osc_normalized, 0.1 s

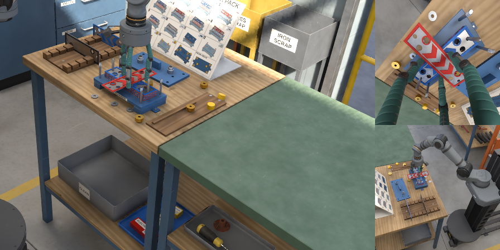R 496 -360 932, 0 0 -100, 0 100 0, 78. Base. Camera -554 -1477 1812, 64 52 -57, 68 -73 10

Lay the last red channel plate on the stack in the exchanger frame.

[-0.003, 0.003, 0.061, 0.014, 0.004, -0.082, -0.10, 0.000, 0.000, 0.000]
